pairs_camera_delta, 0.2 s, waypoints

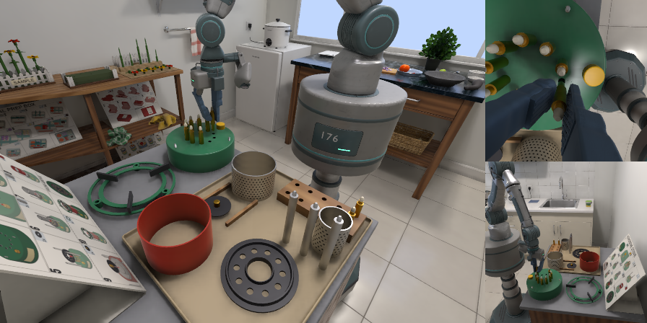R -90 -143 786, -2 82 57, 85 -29 45, 13. Base. Camera 454, 2 -83 -56

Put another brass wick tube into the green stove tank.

position x=+0 y=+6 z=+3 grip=-6 | base forward=+0 left=+0 turn_left=+0.0
